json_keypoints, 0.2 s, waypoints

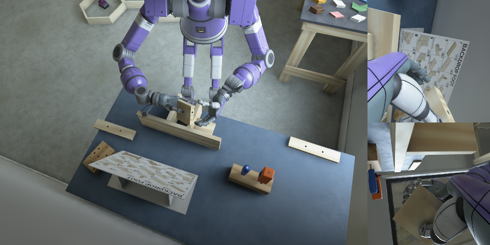R 538 -22 265, 53 72 46, -42 69 -59, 13, tips 16 33 124, 20 62 125, 4 60 124, -12 59 121. L 543 46 262, 46 -79 41, -70 -3 72, 86, tips 15 6 124, 21 -92 125, 4 -98 125, -13 -99 122. Base. Camera 1001 107 1194, -40 -12 -91, -13 99 -8
{"right": {"points": [474.2, -108.1, 209.8, 544.6, -33.6, 274.4, 530.9, -11.0, 254.8], "thumb": [16.0, 33.4, 123.6], "index": [20.5, 62.0, 125.0], "middle": [4.0, 60.5, 124.4], "ring": [-12.4, 58.7, 121.1]}, "left": {"points": [488.0, 140.4, 212.9, 506.5, 44.3, 300.3, 580.5, 47.9, 224.2], "thumb": [15.2, 6.1, 123.9], "index": [21.0, -92.4, 125.2], "middle": [3.6, -98.0, 125.1], "ring": [-12.6, -98.7, 122.0]}, "base": [0.0, 0.0, 0.000]}

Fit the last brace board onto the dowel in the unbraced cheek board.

{"right": {"points": [446.5, -145.9, 201.4, 510.9, -63.3, 260.8, 503.0, -50.3, 247.9], "thumb": [15.4, 62.4, 110.6], "index": [20.5, 42.0, 117.1], "middle": [4.2, 51.6, 120.5], "ring": [-11.9, 55.3, 119.9]}, "left": {"points": [493.8, 142.0, 236.5, 502.8, 31.5, 299.9, 568.6, 38.6, 242.7], "thumb": [15.2, -3.0, 124.6], "index": [21.0, -80.4, 125.2], "middle": [3.6, -86.0, 125.1], "ring": [-12.6, -87.7, 122.0]}}
